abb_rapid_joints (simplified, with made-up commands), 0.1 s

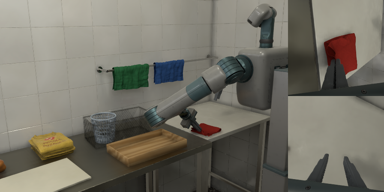R joints 77 53 -86 99 75 -71 24, 673 -320 160, 25 10 -96, 39 -92 1, 46. L joints 44 41 -74 110 74 -44 64, 496 24 31, 5 -71 -70, 14 -69 71, 2. Torso joints 885. Base. Camera -841 1286 710, 83 -51 -24, -53 -85 -2
T_ROB_R: MoveAbsJ [77.4,53.4,-85.5,99.2,74.7,-71.2,24.2], v10, fine, tool0;
T_ROB_R: g_MoveTo 45.5;
T_ROB_L: MoveAbsJ [43.9,41.4,-74.4,109.7,74.3,-44.4,64.2], v10, fine, tool0;
T_ROB_L: g_MoveTo 2.2;
Set_torso [885.3];
Set_base [0.0,0.0,0.0];

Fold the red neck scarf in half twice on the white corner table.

T_ROB_L: MoveAbsJ [44.0,41.5,-74.3,110.0,74.2,-44.7,64.6], v20, fine, tool0;
T_ROB_L: g_MoveTo 0.0;
